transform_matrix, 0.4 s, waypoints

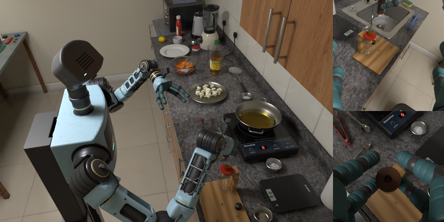R 556 -78 335, 51 51 -70, 71 -70 0, 17, tips 19 -17 131, 19 17 131, -19 17 132, -19 -18 131. L 396 169 396, 39 -84 -37, -85 -49 22, 112, tips 19 66 131, 19 -66 131, -19 -66 131, -19 66 131. Base. Camera 250 -749 1082, 9 78 -62, 99 -16 -6
right matrix: 0.491 0.709 0.506 0.556 0.495 -0.705 0.508 -0.078 0.717 0.001 -0.697 0.335; gripper: 0.017; thumb: 0.019 -0.017 0.131; index: 0.019 0.017 0.131; middle: -0.019 0.017 0.132; ring: -0.019 -0.018 0.131
left matrix: 0.363 -0.846 0.390 0.396 -0.228 -0.486 -0.844 0.169 0.903 0.218 -0.369 0.396; gripper: 0.112; thumb: 0.019 0.066 0.131; index: 0.019 -0.066 0.131; middle: -0.019 -0.066 0.131; ring: -0.019 0.066 0.131
base: 0.000 0.000 0.000

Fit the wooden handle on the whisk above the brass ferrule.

right matrix: 0.489 0.709 0.508 0.575 0.495 -0.705 0.507 -0.058 0.718 0.003 -0.696 0.322; middle: -0.019 0.009 0.129; ring: -0.019 -0.009 0.129
left matrix: 0.362 -0.847 0.390 0.396 -0.228 -0.486 -0.844 0.170 0.904 0.217 -0.369 0.396
